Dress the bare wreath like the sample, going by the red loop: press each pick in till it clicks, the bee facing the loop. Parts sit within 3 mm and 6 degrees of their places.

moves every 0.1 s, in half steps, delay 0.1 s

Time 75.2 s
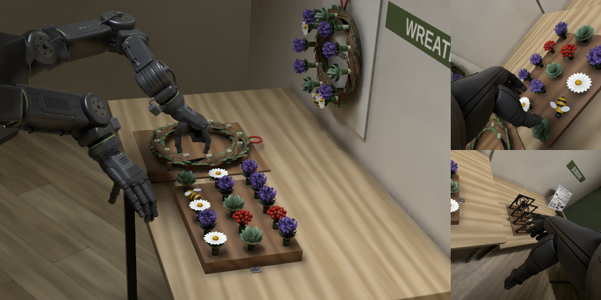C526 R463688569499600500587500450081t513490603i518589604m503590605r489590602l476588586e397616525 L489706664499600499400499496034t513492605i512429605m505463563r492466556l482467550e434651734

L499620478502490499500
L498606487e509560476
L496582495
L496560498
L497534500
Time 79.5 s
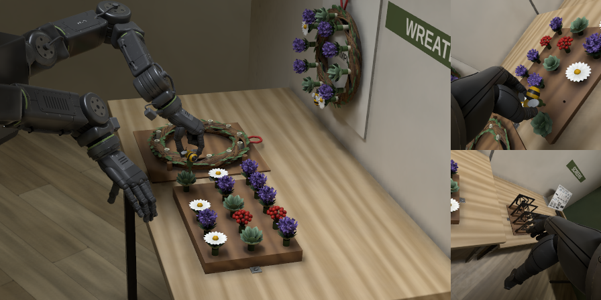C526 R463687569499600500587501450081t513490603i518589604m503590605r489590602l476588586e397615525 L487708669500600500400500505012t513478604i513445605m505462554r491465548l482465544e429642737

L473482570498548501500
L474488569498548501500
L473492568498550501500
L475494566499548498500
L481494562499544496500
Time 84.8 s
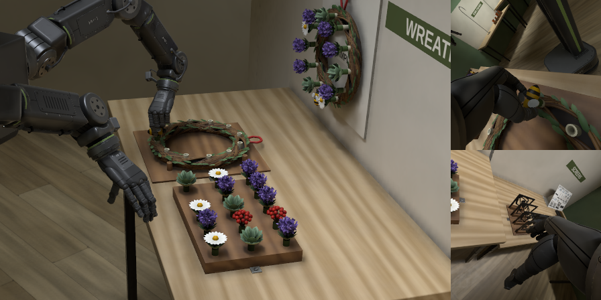C526 R463687568499600500587501450081t513490603i518589604m503590605r489590602l476588586e397616525 L461727744506600497535501594014t513480604i513443605m505463556r491465550l481466545e436628731

Lt500503500i500497500
Lt500508500i500491500m500500503r500500502l501500501
Lt500512500i500487500m500500504r500502503
Lm500500505l501502503
Lr500501503
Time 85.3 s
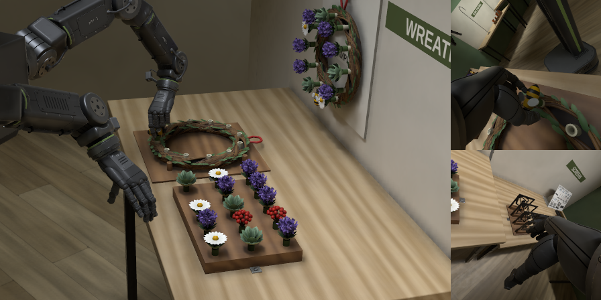C526 R463687569499600500587501450081t513490603i518589604m503590605r489590602l476588586e397616525 L461727744506600497535501594026t512487605i513434605m505464558r491466551l481466545e436628731

Lm500500502l501501502
Lm500500501l501500501
L496492498m500500501r500500502l501500501
L496478498l500500501
L496468501501492504500
L494464505504478509500
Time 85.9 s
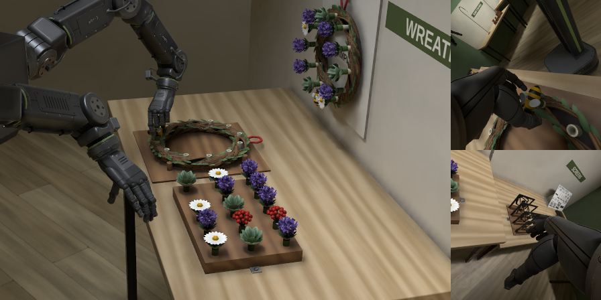C526 R463687569499600500587501450081t513490603i518589604m503590605r489590602l476588586e397616525 L461726744506600497535501594035t512493604i513429605m505464562r491467555l482468549e436627730

L492470513505464514500l500499501
L494478522504456509500
L496488531502454506500
L495494536501454502500
L492500533500454500500
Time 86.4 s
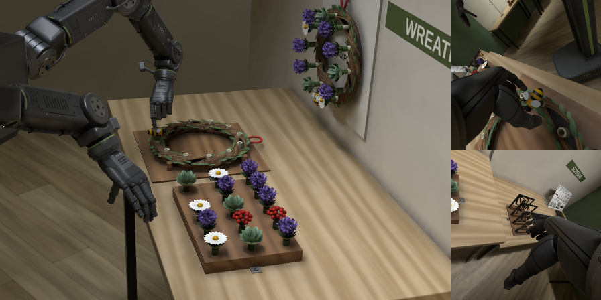C526 R463687568499600500587501450081t513490603i518589604m503590605r489590602l476588586e397616525 L460721748499600500510500600035t512493604i513429605m505464562r491467556l482467550e436624729

L491502524500452500500
L491500514500460500500
hold
L494498502
hold
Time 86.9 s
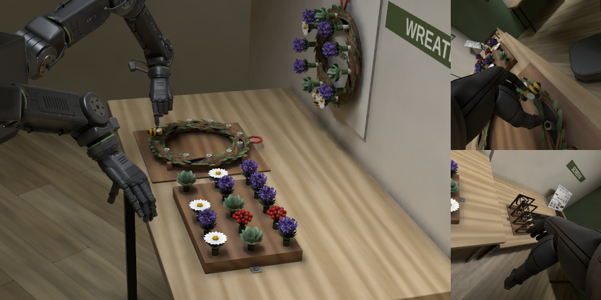C526 R463687568499600500587501450081t513490603i518589604m503590605r489590602l476588586e397616525 L459721752499600500483500599035t512493604i513429605m505464562r491467556l482467550e433625731

hold
hold
L499504498
L498510497
L498520497
L496526498
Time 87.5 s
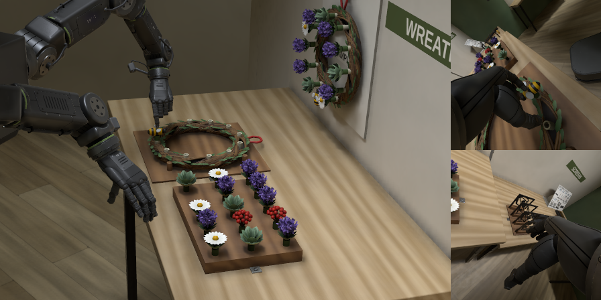C526 R463687568499600500587501450081t513490603i518589604m503590605r489590602l476588586e397616525 L459722752499600500483500598035t512493604i513429605m505464562r491467556l482467550e433625732

L497526500
L497526500
L498526501
L498524501
L498512501
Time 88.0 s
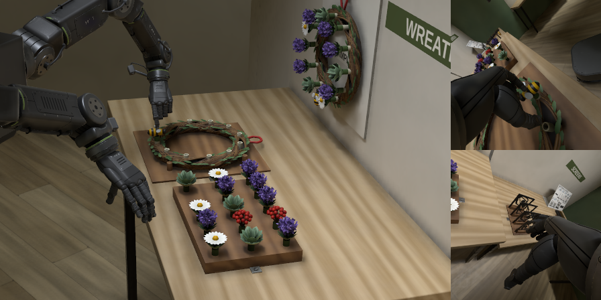C526 R462687568500600500587500450081t513490603i518589604m503590605r489590602l476588586e397616525 L459723751500600498483502598035t512493604i512430604m505464562r491467556l482467550e433628733

L497496502i500498502e509484488
L498478501i501498502
L498466501i501498501
L497464500
Li500500499
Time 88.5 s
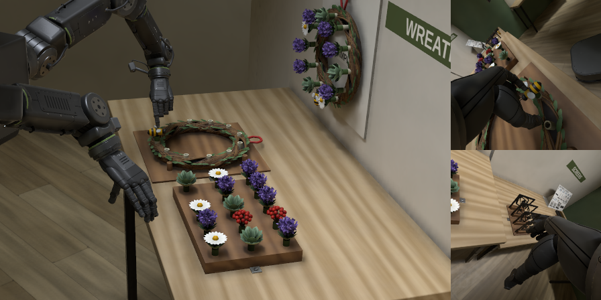C526 R463688569499600500587501450081t513490603i518589604m503590605r489590602l476588586e397616525 L459720752499600499483501599036t512493604i513428606m505464562r491467556l482467550e434625731

Li499501499
hold
hold
hold
Li501499500m500500501
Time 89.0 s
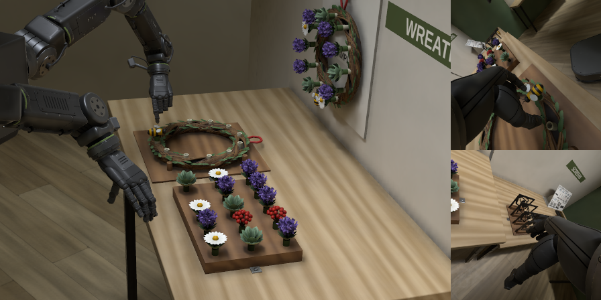C526 R463687569499600500587500450081t513490603i518589604m503590605r489590602l476588586e397615525 L459718752499600500483500599035t512493604i512429605m505464562r491467556l482467550e434622730

Lt500504501i502494501m499499510
Lt500510501i504489501m499488529
Lt500514499i505485499m499463539
Lt500512498i506489498m501451531
Lm501460513
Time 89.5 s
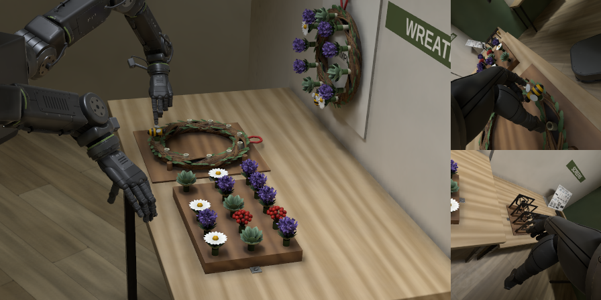C526 R463687568499600500587500450081t513490603i518589604m503590605r489590602l476588586e397615525 L459718752499600500483500599064t512505605i517415605m504442599r491467556l482467550e434622730

Lm501478502
hold
hold
L502486493500498500500t500496501i500509501m500507500
L510474487500494500500t500490501m500512499
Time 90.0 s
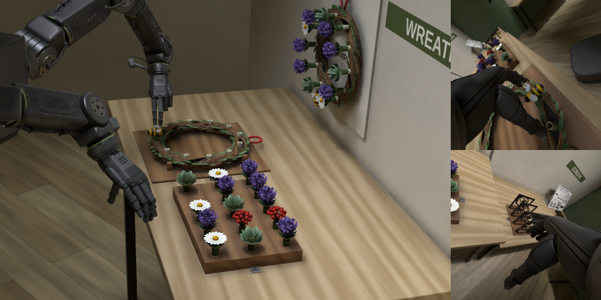C526 R463687568499600500587501450081t513490603i518589604m503590605r489590602l476588586e397616525 L459718752499600500483500598081t512510603i520411604m505411606r491467556l482467550e434622730

L529462468500482500500t500492501i500507501
L547460450500472500500t500495500i500505500m500504500
L560464437500462500500t500496500i500504500m500503500
L564470432500456500500t500495500i500502500m500504500
L565476434499452498500t501480500i499509501m500512499r500499498l500500499e510460467
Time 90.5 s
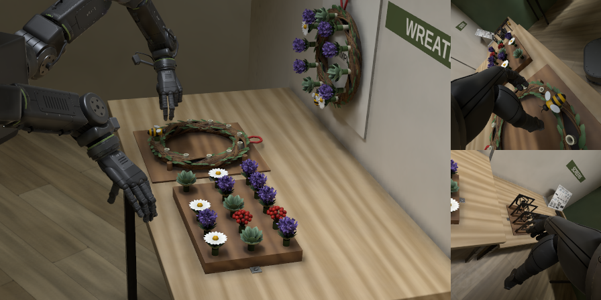C526 R463687568499600500587500450081t513490603i518589604m503590605r489590602l476588586e397616525 L466712746499600500470500595065t512500605i520423605m505422605r491467556l482467550e435615726

L562482436499452498500t500496500i500503500m500502500r500499500l501500500
L559486438499452498500t500504500i500499500m500497501
L557490440500452500500r500500501l500500501
L555490444500452500500m500497500
L554492445500450500500
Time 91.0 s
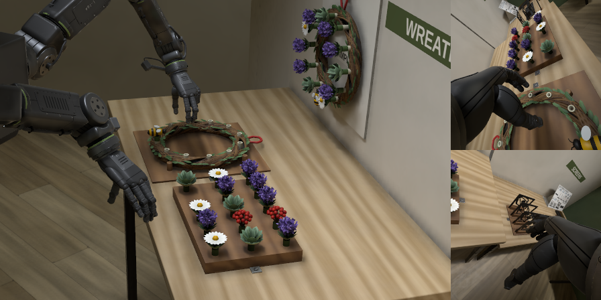C526 R463687569499600500587500450081t513490603i518589604m503590605r489590602l476588586e397615525 L481709732499600500438500578060t512497605i520424606m505424606r491466556l482467550e437608720

L554492445500450497500
L552494446500452497500
L552494446502452499500
L550494447500452500500e503490488
L550494447500452500500e501496494
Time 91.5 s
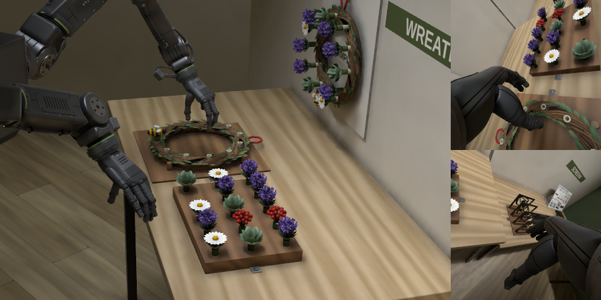C526 R463687569499600500587500450081t513490603i518589604m503590605r489590602l476588586e397615525 L492708721500600500415500552061t512498605i520424606m505424605r491466556l482467550e437603716

L550496447499450498500e494506512
L550496447499450498500e468534557
L548498447500452500500e438590611
L551498442500454500500e445626616
R496498501 L556498438500454500500
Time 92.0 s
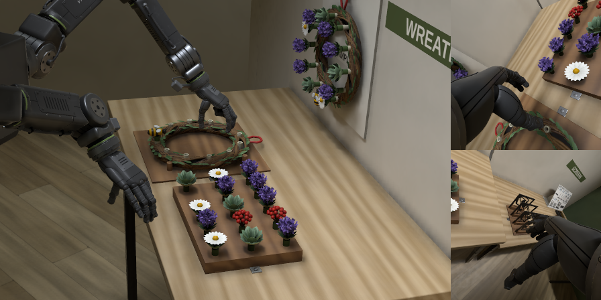C526 R463688568499600500587501450081t513490603i518589604m503590605r489590602l476588586e397615525 L502708712500600500403500523061t512498605i520424606m505424605r491466556l482467550e432607723

L562498436502452499500
L566500435502452499500
Re503502500 L562504443502454496500e519730516
L555508454500456497500e518762487
L547516460500460500500e530732453
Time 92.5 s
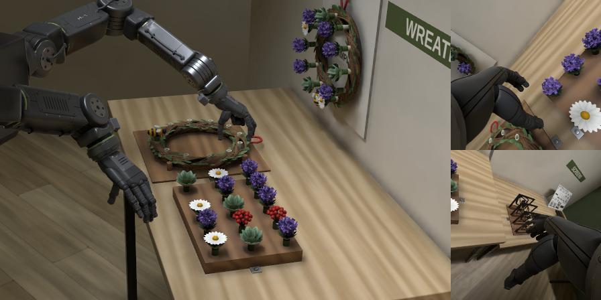C526 R463688568499600500587501450081t513490603i518589604m503590605r489590602l476588586e397616525 L517709697500600500401500489061t512498605i520424606m505424605r491466556l482467550e432639735

L545528454500466500500e545672426
L540542447501474502500e549610426
L529560458e536562445
L513570478
L501566492
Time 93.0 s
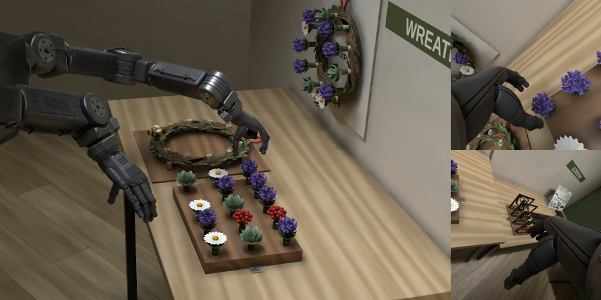C526 R463688568499600500587501450081t513490603i518589604m503590605r489590602l476588586e397616525 L525717690499600499405499469061t512498605i520424606m505424605r491466556l482467550e438672725

L497550500
L496530501
L497514500
hold
hold
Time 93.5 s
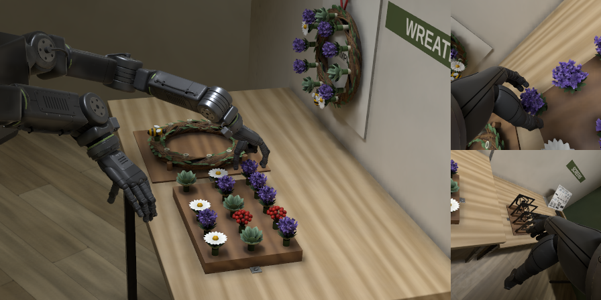C526 R463687568499600500587500450081t513490603i518589604m503590605r489590602l476588586e397616525 L525725689499600500405499469061t512498605i520424606m505424605r491466556l482467550e439676723

hold
Lt500501500m500501500
L497500500t500497500i500503500m500505500
hold
Li500503500m500505500
Lt500497500i500504500m500505500
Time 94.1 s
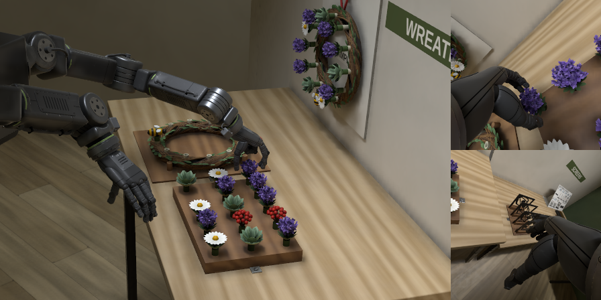C526 R463687568499600500587500450081t513490603i518589604m503590605r489590602l476588586e397616525 L525725689499600500405499469057t513496605i520426606m505428605r491466556l482467550e439676723

Lm500505500
Lt500498500i500504500m500505500
Lt500497500i500504500m500505500
Li500504500m500505500
L497494500t500502500i500505500m501500500
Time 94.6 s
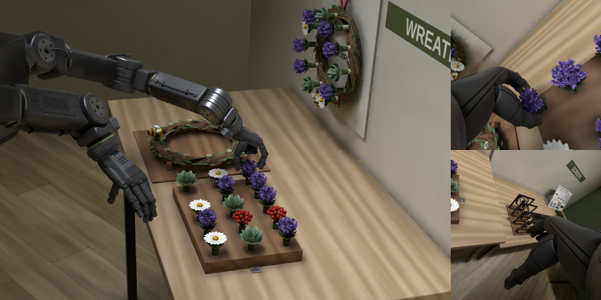C526 R463688568499600500587501450081t513490603i518589604m503590605r489590602l476588586e397616525 L525725689499600500405499469047t513493605i520432606m505435605r491466556l482467550e439676723

L497480500i500505500m500499500
L497462500i500506500
L497442502t500491500i500504499m500505499
L496430511t502470495i499511497m500514496r500500498l501500498
L490430537t504454486i498519494m499521492
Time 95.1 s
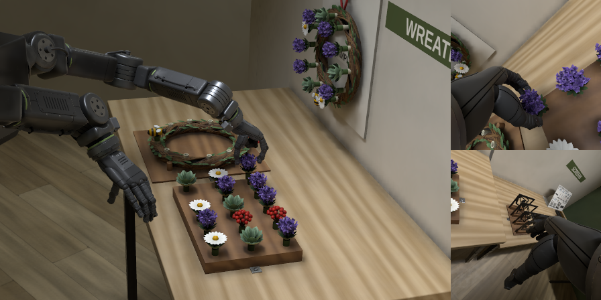C526 R463688568499600500587501450081t513490603i518589604m503590605r489590602l476588586e397616525 L526719690499600500405499469045t512494605i520437606m505436605r491466556l482467550e439674724

L486438571t505453483i497523493m499522491r500500497
L481448602t505452481i497526492m499526490l500500498
L480460623t504456483i497525492m500525490r500500498
L478468631t503463489i498521494m500521493r500500498l500500498
L478474631t503461487i498522494m500521492r500500498l501500498e476324521
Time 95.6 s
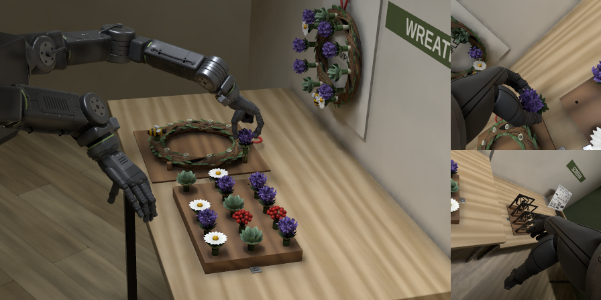C526 R463687569499600500587501450081t513490603i518589604m503590605r489590602l476588586e397616525 L523709707499600499405499469042t513491605i520437605m505437605r492466552l482467547e434659733

L478476634t504456484i498524493m499523491r500500498
L479480638t505452481i497526492m500525490r500500498l500499498
L478482644r500500498l500500498
L476486645m498525489r500499498l500500498
L476490645l500499499
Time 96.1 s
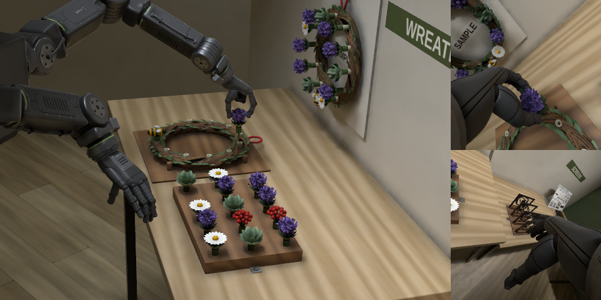C526 R463688568499600500587501450081t513490603i518589604m503590605r489590602l476588586e397616525 L519706734499600499405499470042t512492605i521438606m508437605r492466549l482466544e429630735

L475494644
L476502641
L476510635i498526491r500499499l500499499
L480522620
L482532599502500499500
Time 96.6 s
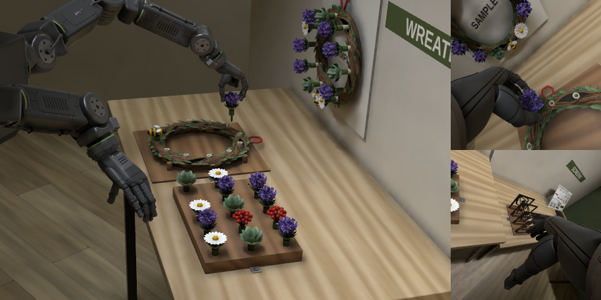C526 R463687568499600500587500450081t513490603i518589604m503590605r489590602l476588586e397616525 L514707763499600499405499469041t515491605i518438605m500439605r492465548l482465543e426632738

L486538565t501452481r500499499
L492538536
L494526515
L495514504t499454483i501524492m505522491
Lt497462489i501520495m505518493
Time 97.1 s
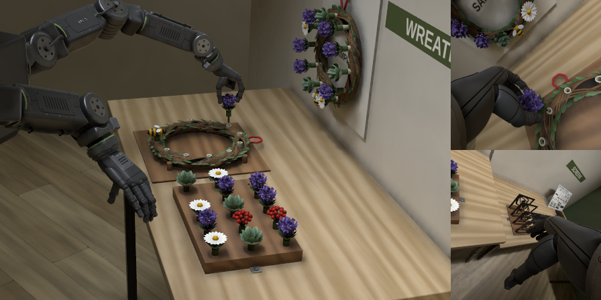C526 R463688568499600500587501450081t513490603i518589604m503590605r489590602l476588586e397616525 L512714774500600499405499469041t514492605i517438605m500439605r492464547l482465542e428642738

Lt497464490i500519495m503518494
Lt502464490i497518495m499519493
Lt506464491i497517495
L499500498
L500506497t509464491
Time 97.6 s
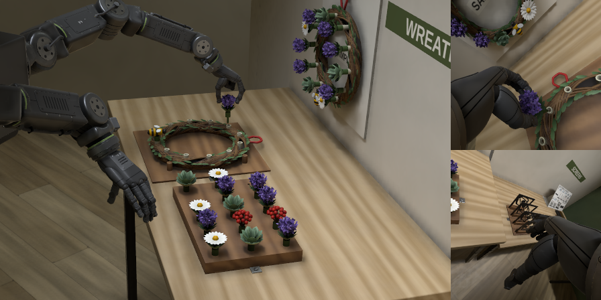C526 R463687568499600500587500450081t513490603i518589604m503590605r489590602l476588586e397616525 L512714774500600500405500469042t506492604i520439605m505437606r492464547l482465542e428642738

L500514497
L499522496
L498526497
L496530498
L496530498t506463490
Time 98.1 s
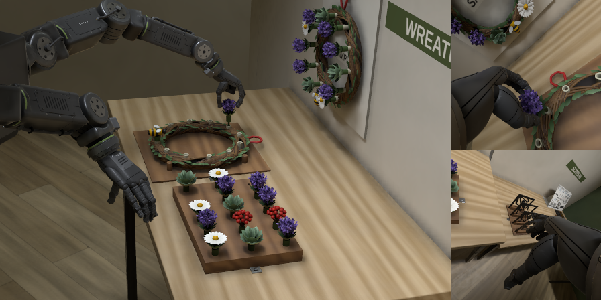C526 R463688568499600500587501450081t513490603i518589604m503590605r489590602l476588586e397616525 L513718774500600500405500469042t510492604i520439605m505438606r492464547l482465542e429645737

L497528500
L497524500
L496524498t507461489i498519495
L496526498t507457486i497522493m499522491
Lt508453483i497524492m499525489
